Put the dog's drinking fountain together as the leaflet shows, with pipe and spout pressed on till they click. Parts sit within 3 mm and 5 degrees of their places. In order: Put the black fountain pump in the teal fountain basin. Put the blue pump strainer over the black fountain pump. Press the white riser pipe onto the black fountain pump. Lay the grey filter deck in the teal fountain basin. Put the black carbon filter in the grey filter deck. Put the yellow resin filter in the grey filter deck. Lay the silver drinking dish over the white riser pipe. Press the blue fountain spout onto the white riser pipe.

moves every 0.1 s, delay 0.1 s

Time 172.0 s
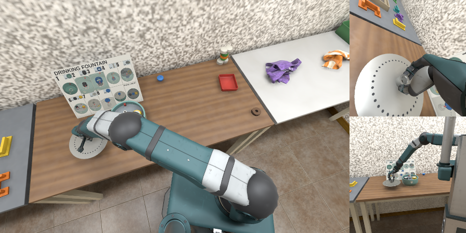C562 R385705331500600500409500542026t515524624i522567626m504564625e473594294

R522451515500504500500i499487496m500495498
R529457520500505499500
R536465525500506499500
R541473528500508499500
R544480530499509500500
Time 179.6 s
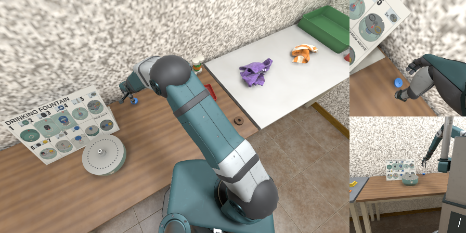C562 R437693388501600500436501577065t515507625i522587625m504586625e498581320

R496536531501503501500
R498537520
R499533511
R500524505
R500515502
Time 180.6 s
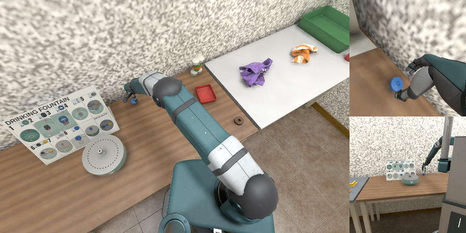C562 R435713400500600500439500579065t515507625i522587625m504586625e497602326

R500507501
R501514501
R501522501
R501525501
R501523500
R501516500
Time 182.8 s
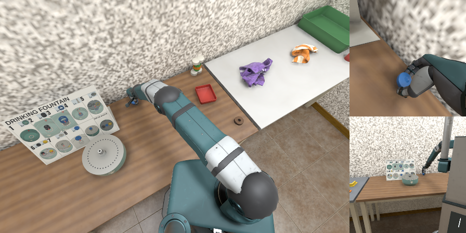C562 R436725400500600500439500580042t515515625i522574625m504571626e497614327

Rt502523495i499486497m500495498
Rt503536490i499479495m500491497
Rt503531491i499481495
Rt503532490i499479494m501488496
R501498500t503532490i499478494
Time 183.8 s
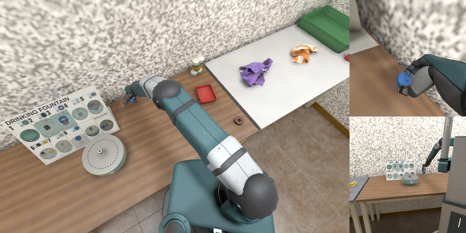C562 R435712397500600500438500579037t515519624i521572625m504571625e496600325

R490458466500495500500
R488465458499494499500
R486471453499493499500
R485477449499492499500
R484481447500492500500
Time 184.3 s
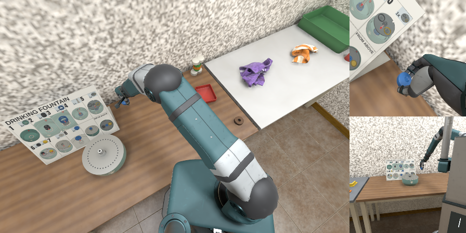C562 R429695376500600500430500572037t515519624i520572625m503570625e494578315

R483484446500491500500
R483486446499491500500
R483487445499491499500
R483488445499491500500
R484488445500490500500
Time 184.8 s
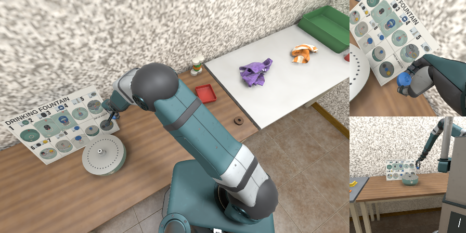C562 R421687349500600500420500560037t515519624i520572625m503570625e491566302

R484488445500490500500
R483487445500490500500
R483489445499490500500
R484493446499490499500
R485499450499490499500
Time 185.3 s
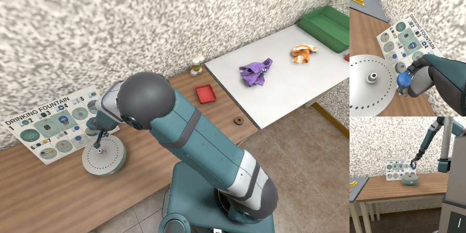C562 R413682322500600500410500544037t515519624i520572625m503570625e489559289

R488509460500492500500
R492517472500495501500
R496519485
R498516493499499500500
R499509498
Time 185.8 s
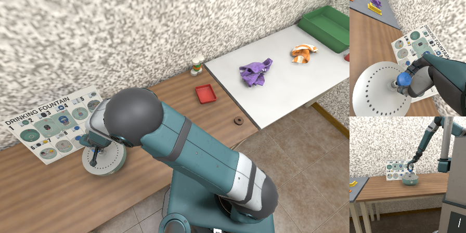C562 R410689310500600500407500537037t515519624i520572625m503570625e484563285

R500503499
hold
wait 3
R500500500500500500500
Rt502536488i500476492m501488496
hold
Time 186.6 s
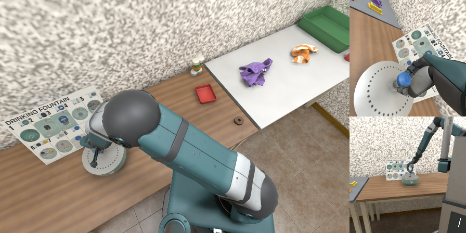C562 R410690310500600500407500537037t515519624i520572625m503570625e483564285

hold
R501502500
R501506500
R500508500
R500509500
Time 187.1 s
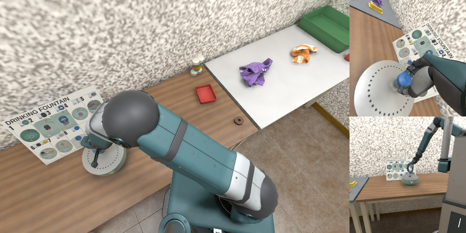C562 R410692310500600500407500537037t514519624i521572625m504570625e483565285

R500508500
R500508500
R500508500
R501509500
R501510500
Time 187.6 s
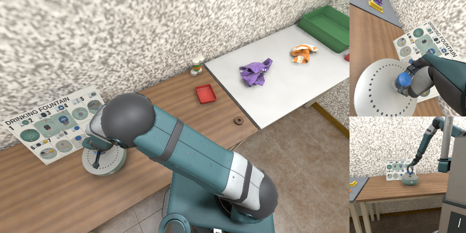C562 R409695310500600500407500537037t514519624i521571625m504570625e481568286

R501512500
hold
hold
hold
R501505500t502519496i499488497m501494498
R500501500500500500500t501500500i500499500m500499500
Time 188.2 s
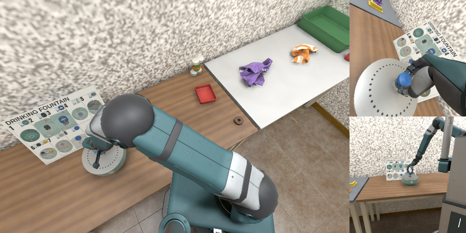C562 R409695310500600500407500537037t513519624i521571625m504570625e480568286

R500501500t500498500i500502500m500502500
Rt500496500i500504500m500504500
R501500500t500492499i500511500m500511500
R500498500t501479499i500525500m500524500
R500489500t501482500i500520500
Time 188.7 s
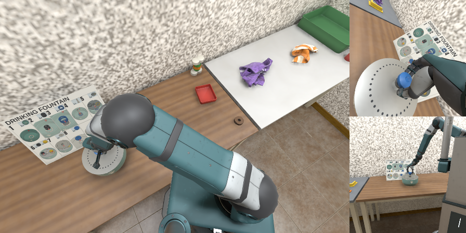C562 R410695310499600500407499537061t514508624i521584626m504583625e481568286

R501479500t501489500
R504466499t501498500i500502500
R508456497
R518453494
R528456490
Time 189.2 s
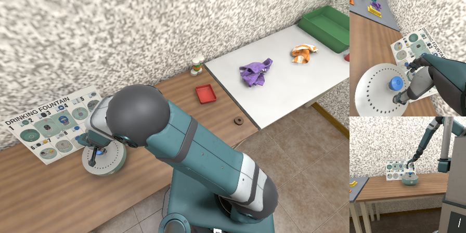C562 R413678308499600500407499537084t515497624i521596625m504596625e491554282

R539465486
R545474483
R544481484
R538485486
R527490490
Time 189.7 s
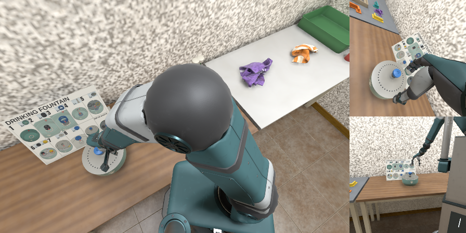C562 R433664301499600501407499537084t515497624i521596625m504596625e508539275

R517494494
R507498498
R503500499
R500500500
hold
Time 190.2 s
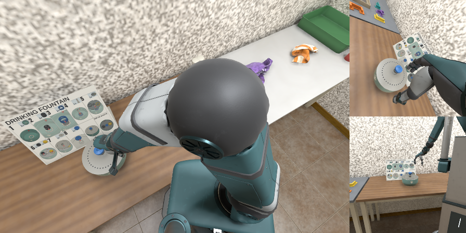C562 R438663299499600500407499537084t515497624i521596625m504596625e512537274

hold
hold
hold
hold
hold
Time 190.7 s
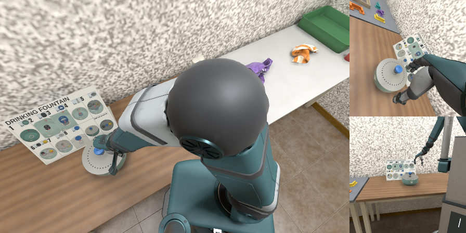C562 R438663299500600500407499537084t515497624i521596625m504596625e512537274

done
